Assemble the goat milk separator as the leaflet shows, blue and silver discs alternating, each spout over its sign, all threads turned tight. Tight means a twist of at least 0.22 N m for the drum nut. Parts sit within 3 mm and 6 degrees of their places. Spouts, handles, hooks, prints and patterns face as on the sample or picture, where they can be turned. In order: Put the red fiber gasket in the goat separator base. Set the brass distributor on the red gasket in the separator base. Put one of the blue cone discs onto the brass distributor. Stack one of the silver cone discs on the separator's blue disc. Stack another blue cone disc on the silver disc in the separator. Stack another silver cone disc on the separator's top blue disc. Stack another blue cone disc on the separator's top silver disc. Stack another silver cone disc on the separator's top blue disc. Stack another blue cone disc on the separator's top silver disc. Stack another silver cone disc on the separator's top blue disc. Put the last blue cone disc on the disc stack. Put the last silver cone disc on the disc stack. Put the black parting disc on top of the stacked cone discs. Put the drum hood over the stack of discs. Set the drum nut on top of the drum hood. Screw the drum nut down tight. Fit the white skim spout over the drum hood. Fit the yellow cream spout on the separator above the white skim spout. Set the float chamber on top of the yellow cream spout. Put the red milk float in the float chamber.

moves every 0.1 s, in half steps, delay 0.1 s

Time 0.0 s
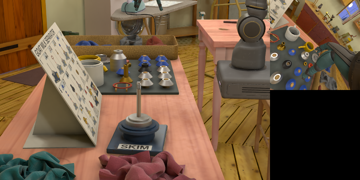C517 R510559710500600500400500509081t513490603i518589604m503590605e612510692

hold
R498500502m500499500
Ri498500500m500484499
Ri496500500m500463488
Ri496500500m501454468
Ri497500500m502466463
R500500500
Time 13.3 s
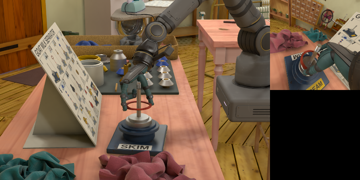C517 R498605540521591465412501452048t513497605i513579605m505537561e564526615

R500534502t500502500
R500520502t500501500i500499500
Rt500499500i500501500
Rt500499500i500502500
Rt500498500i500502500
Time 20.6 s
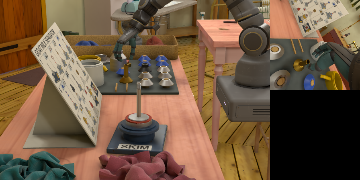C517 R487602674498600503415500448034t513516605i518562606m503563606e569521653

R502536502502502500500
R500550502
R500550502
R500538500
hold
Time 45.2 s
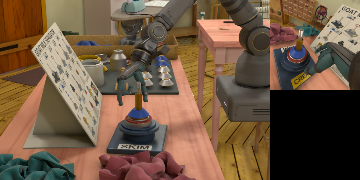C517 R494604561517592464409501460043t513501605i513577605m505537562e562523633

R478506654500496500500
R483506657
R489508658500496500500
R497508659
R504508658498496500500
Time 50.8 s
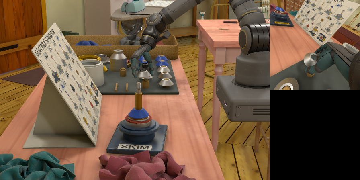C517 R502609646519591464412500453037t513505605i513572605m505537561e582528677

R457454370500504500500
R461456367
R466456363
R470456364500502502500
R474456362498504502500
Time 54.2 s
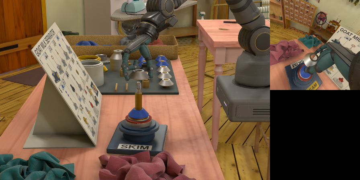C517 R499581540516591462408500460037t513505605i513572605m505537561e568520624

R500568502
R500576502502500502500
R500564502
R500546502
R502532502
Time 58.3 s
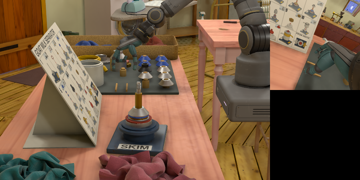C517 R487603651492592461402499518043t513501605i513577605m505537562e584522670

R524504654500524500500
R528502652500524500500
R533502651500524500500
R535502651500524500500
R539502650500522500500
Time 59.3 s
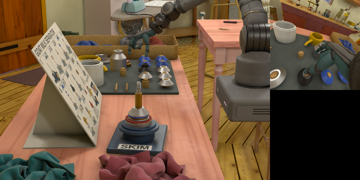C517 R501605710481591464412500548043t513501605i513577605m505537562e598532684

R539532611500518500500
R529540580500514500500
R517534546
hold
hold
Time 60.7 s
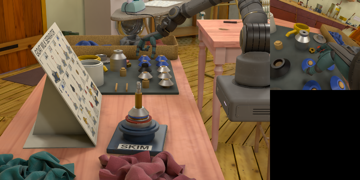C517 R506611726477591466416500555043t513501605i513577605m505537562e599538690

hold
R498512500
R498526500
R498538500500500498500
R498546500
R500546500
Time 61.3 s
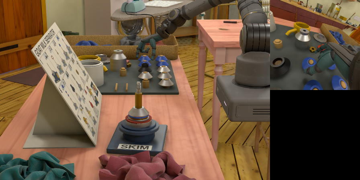C517 R506614726478591466417500555043t513501605i513577605m505537562e599539690

R500540500
R500528500
hold
hold
Rt500502500i500497500
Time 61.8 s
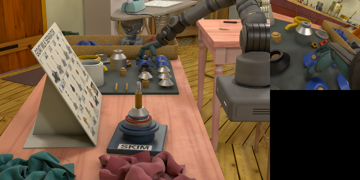C517 R506621726478591466416501555043t513501605i513577605m505537562e598543693

Rt500505500i500495500
Ri500495500
Rt500504500i500496500
Rt500501500i500499500
Ri500499500m500500499
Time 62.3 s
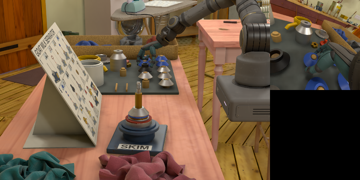C517 R506622726478591466417501555036t513506605i513572605m505537562e598543693

Ri500498500
hold
Rt500501500
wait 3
R498498500
R498490500
R498474500
R495450489500498500500
R489422473500496500500e509460473
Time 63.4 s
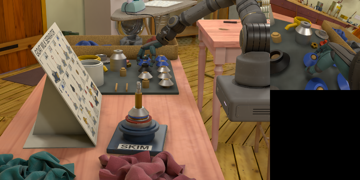C517 R506620726478591466417501555036t513505605i513572605m505537561e598541692

R479412441500490500500
R468420410500486500500
R458438382500482500500
R453456366500480500500
R450466357500478500500
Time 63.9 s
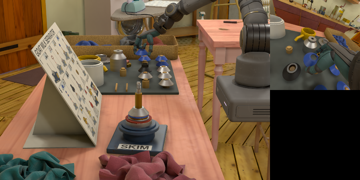C517 R501605712481592465413500549036t513505605i513572605m505537561e598531684

R453474353500476500500
R455476354500476500500
R457478352498476500500
R461478352498478500500
R465478351498478500500
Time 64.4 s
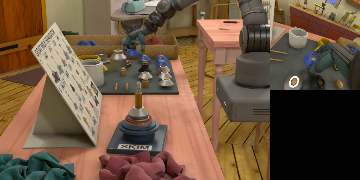C517 R492600683486592462406500534036t513505605i513572605m505537561e592525676

R469476349500476500500
R474476348500476500500
R478476348500476500500
R482478349500476500500
R486478347500476500500
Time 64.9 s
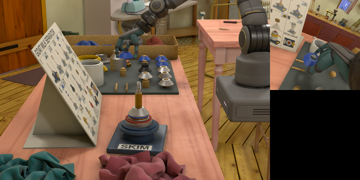C517 R487596657492592461402500521036t513505605i513572605m505537561e588520669

R488478348500476500500
R492476348500476500500
R496476348498476500500
R502476347498478500500
R504476347498478500500
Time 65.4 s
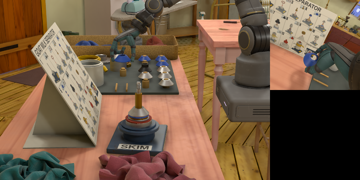C517 R485591627498592460400500505036t513505605i513572605m505537561e583517659

R508476348500478500500
R510476348500476500500e471498456
R516478349500476500500e471500458
R518476349498476500500
R522478350498478500500
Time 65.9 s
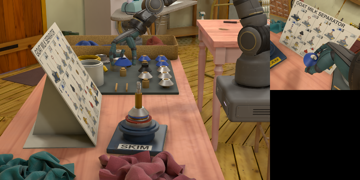C517 R487587597505592461401501489036t513505605i513572605m505537561e578516649

R524478350500478500500
R528478350500478500500
R532476351500476500500
R534478351500476500500
R536480351500478500500
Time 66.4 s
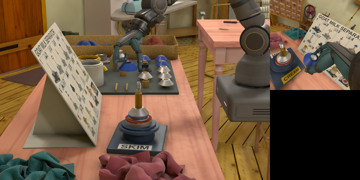C517 R492583567511592462403501474036t513505605i513572605m505537561e571517639

R534488365498480500500
R529498391498484500500
R521504426498488500500
R511504459
hold
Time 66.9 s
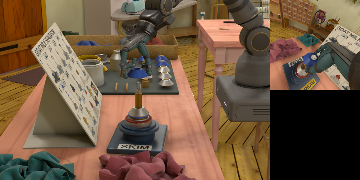C517 R498581541517592464408501461036t513505605i513572605m505537561e565522628

hold
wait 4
R500498504
hold
R500498504
hold
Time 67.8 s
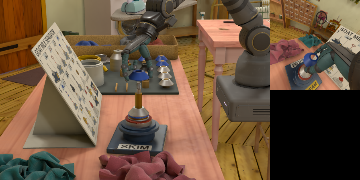C517 R499581540517591463408501461036t513505605i513572605m505537561e564522628

Rt501502500
hold
hold
R500520504500500502500t500501500
R500542504
R502566502500502502500
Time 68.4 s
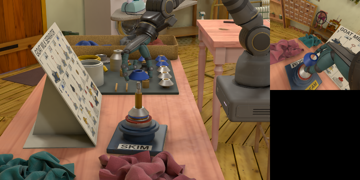C517 R499582540517592463408501461036t513505605i513572605m505537561e564522628

R500574502
R500564502
R500546502
R500534502
R500528502
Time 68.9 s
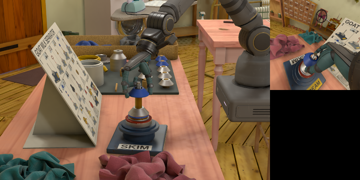C517 R499594540516592463408500461036t513505604i513572605m505537561e562524626

R500538502t499501500
R500550502
R500552502
R500544500t500501500
R500526502i500499500
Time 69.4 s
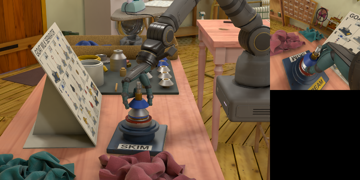C517 R499602540516592463408500461036t512505604i513572605m505537561e560526624

Rt500499500i500501500
Rt500498500i500502500
Rt500497500i500502500
Rt500496500i500504500
Rt500497500i500505500m500500501
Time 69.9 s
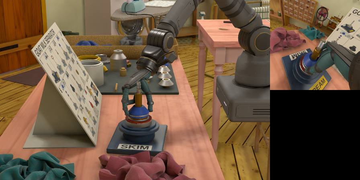C517 R499606540516592463408500461039t512503604i513574605m505537561e560527623

Ri500503500
hold
hold
R499480510
R497462522
R495458560500498500500
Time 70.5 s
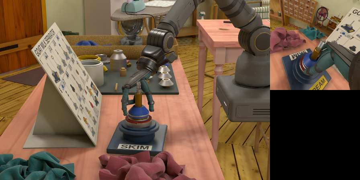C517 R499605540516592463408500461044t512501604i512577605m505537562e560526623

R492468598
R491484628e512486606
R491496642
R495506646500498500500
R499508649
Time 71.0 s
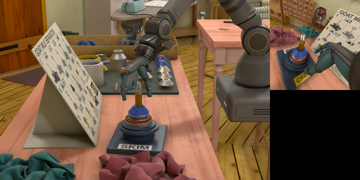C517 R497600561516592463408500461044t512501604i512577605m505537562e563523643

R502510649
R506510650
R513512649498498500500
R521512647
R527512646
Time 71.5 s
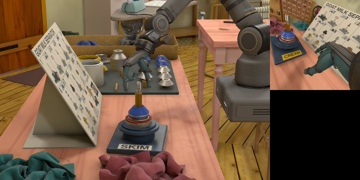C517 R498602587516592463408500460044t512501604i512577605m505537562e568525661

R533512647
R537512643500498498500
R544512642e588544589
R548512639e593548579
R554512637
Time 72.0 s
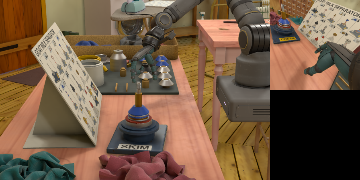C517 R505605615517591463409500459044t512501604i512577605m505537562e582532681

R558512636500498500500
R563512632
R567514629
R566518623
R556522603
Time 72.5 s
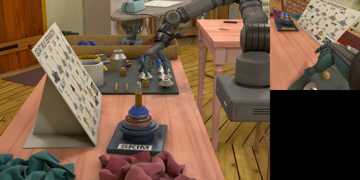C517 R518607644516591463409499458044t512501604i512577605m505537562e607543693

R543524578500498498500
R525520547
R511512523
hold
hold
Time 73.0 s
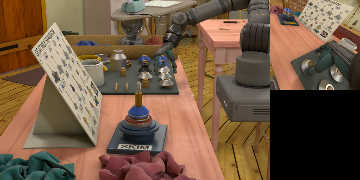C517 R525611656517591463410499457044t512501604i512577605m505537562e614547694

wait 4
R498500498
hold
hold
hold
R498512500
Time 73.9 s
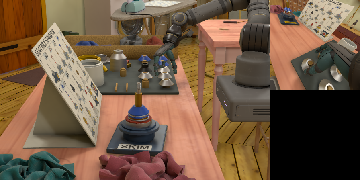C517 R525611656518591463410500457044t512501604i512577605m505537562e613547694

R498526500502500500500
R500540498
R500546498
R500546500
R498540500
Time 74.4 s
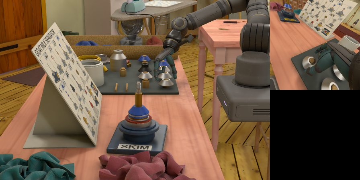C517 R525618656517591464410500457044t512501604i512577605m505537562e612549695

R498528500
hold
hold
Rt500503500i500497500
R500500500t500505500i500495500
Ri500495500
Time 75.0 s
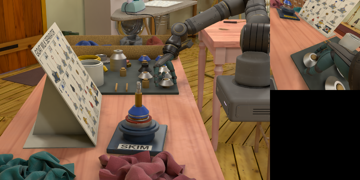C517 R525622656517592464410500457043t512501604i512577605m505537562e611550696

Rt500504500i500496500
Rt500501500i500499500
Ri500499500m500500499
hold
Rt500501500i500498500
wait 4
R498490500
R498476500
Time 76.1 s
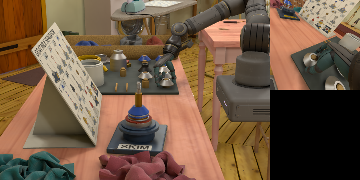C517 R525621656517592464410500457036t512505604i512571605m505537561e611550695

R491456489
R482436468
R465426439
R450430412
R440440392498502500500e430456478
